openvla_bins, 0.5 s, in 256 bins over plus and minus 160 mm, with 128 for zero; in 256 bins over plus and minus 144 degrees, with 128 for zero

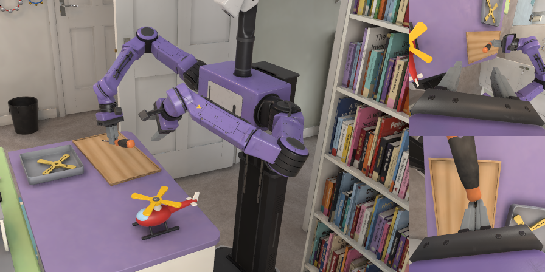R -358 20 1780, 10 96 26, -68 25 -69, 5. L -159 -27 1435, -45 37 82, -20 -93 31, 62. Base. Camera 939, 4 -90 -44

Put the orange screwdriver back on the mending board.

89 114 213 133 121 129 0 128 128 128 128 128 128 169 128 128 128
